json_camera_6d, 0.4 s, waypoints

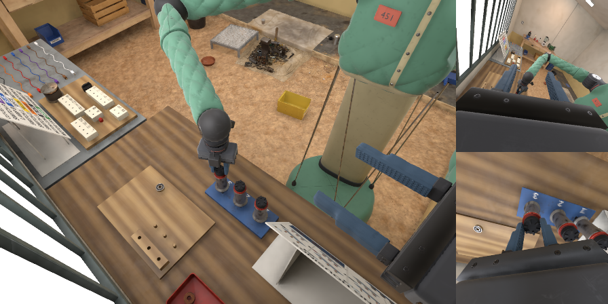R -26 56 896, 4 61 79, 97 15 -17, 33. L 124 28 288, -65 -52 56, 70 -70 16, 60. Base. Camera 888, -5 -61 -79
{"right": {"position": [-0.026, 0.056, 0.896], "rotation": [0.226, -0.778, 0.586, 0.973, 0.153, -0.172], "gripper": 0.033}, "left": {"position": [0.124, 0.028, 0.288], "rotation": [-0.308, -0.496, -0.812, 0.697, -0.698, 0.163], "gripper": 0.060}, "base": [0.000, 0.000, 0.000]}

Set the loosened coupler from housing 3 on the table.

{"right": {"position": [-0.026, 0.055, 0.896], "rotation": [-0.609, -0.609, 0.508, 0.791, -0.508, 0.340], "gripper": 0.001}, "left": {"position": [0.124, 0.028, 0.288], "rotation": [-0.308, -0.496, -0.811, 0.697, -0.698, 0.163], "gripper": 0.060}, "base": [0.000, 0.000, 0.000]}
